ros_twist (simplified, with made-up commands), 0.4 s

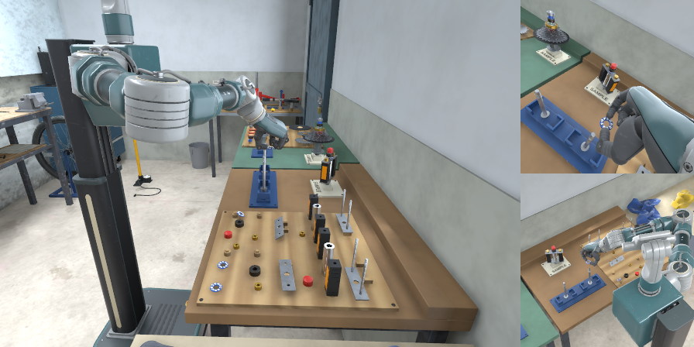R 473 -1 159, -7 29 -95, 97 26 0, 9, tips 18 30 107, 18 63 109, 6 45 64, -10 42 57, -22 41 52. Base. Camera 498 -869 440, -6 92 -38, 100 7 1

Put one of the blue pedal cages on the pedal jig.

twist: {linear: {x: -0.034, y: 0.227, z: 0.011}, angular: {x: 0.01, y: 0.00, z: 0.19}}
gripper: {position: 0.000}
thumb: {thumb_x: 0.000, thumb_y: 0.000, thumb_z: 0.000}
index: {index_x: 0.000, index_y: 0.000, index_z: 0.000}
middle: {middle_x: 0.000, middle_y: 0.000, middle_z: 0.003}
ring: {ring_x: 0.000, ring_y: 0.000, ring_z: 0.000}
little: {little_x: 0.000, little_y: 0.000, little_z: 0.000}
cmd_vel: {linear: {x: 0.000, y: 0.000}, angular: {z: 0.000}}
